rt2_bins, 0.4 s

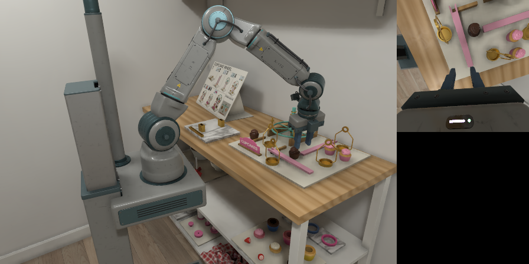R 547 -117 999, 9 18 -98, 100 -4 9, 35. Base. Camera -108 -881 1464, 30 87 -39, 94 -35 -5

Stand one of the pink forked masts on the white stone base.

0 142 178 99 108 143 165 174 128 128 128
